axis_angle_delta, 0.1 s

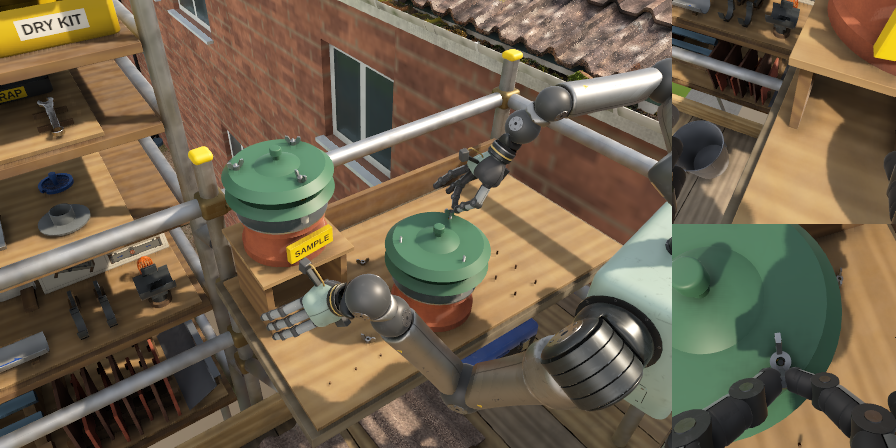R 535 -73 260, 28 49 -83, 90 -43 4, 0, tips 0 -9 144, 23 77 145, 0 7 146, -23 77 145. L 571 401 240, 77 7 -64, 9 -100 0, 126, tips 0 76 145, 23 -74 146, 0 -74 147, -23 -74 146. Base. Camera -40 822 1052, 58 -51 -63, -68 -74 -4

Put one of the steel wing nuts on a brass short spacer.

right position: 0.0 0.0 -0.6; thumb: 0.0 0.9 -0.5; index: 0.0 0.0 0.0; middle: 0.0 -1.6 -0.8; ring: 0.0 0.0 0.0
left position: 0.0 0.0 0.0; thumb: 0.0 -0.1 0.0; index: 0.0 0.0 0.0; middle: 0.0 -0.1 0.0; ring: 0.0 0.0 0.0
base: 0.0 0.0 0.0
